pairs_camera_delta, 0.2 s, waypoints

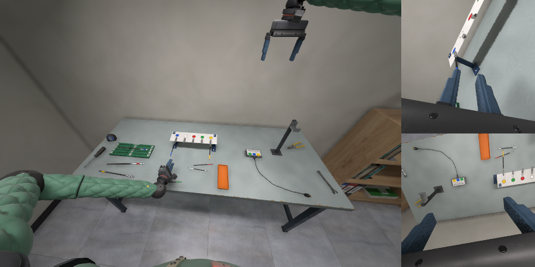R 328 -324 568, 0 75 67, -100 -3 3, 110. L -201 202 918, 18 -55 81, 24 83 51, 26. Camera 881, 0 -74 -67

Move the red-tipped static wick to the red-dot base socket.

R: position x=+0 y=+0 z=+0 rotation rx=+0.1 ry=+0.0 rz=+0.0 | L: position x=+8 y=+4 z=-2 rotation rx=-9.5 ry=+12.9 rz=-21.2
